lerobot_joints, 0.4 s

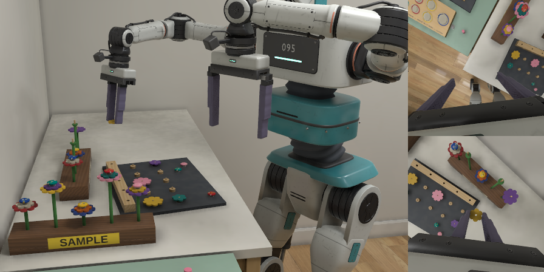R joints 113 77 -114 99 93 -80 16, 459 -444 168, 15 2 -99, 9 -100 0, 36. L joints 113 33 -96 95 -71 95 -108, 460 138 281, 0 0 -100, 17 -99 0, 128. Torso joints 380. Camera 1198 937 602, -60 -74 -30, -78 62 1
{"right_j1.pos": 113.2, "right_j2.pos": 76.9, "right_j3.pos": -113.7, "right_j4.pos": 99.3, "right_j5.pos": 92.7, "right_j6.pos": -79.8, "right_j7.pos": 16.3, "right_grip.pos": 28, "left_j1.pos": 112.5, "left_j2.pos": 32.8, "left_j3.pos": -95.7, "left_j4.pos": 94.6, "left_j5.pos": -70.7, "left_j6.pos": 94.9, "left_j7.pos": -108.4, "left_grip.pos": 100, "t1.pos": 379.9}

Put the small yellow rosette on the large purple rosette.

{"right_j1.pos": 114.3, "right_j2.pos": 69.6, "right_j3.pos": -111.9, "right_j4.pos": 76.4, "right_j5.pos": 97.3, "right_j6.pos": -83.9, "right_j7.pos": 2.2, "right_grip.pos": 20, "left_j1.pos": 112.5, "left_j2.pos": 32.7, "left_j3.pos": -95.7, "left_j4.pos": 94.5, "left_j5.pos": -70.7, "left_j6.pos": 95.0, "left_j7.pos": -108.4, "left_grip.pos": 100, "t1.pos": 380.1}
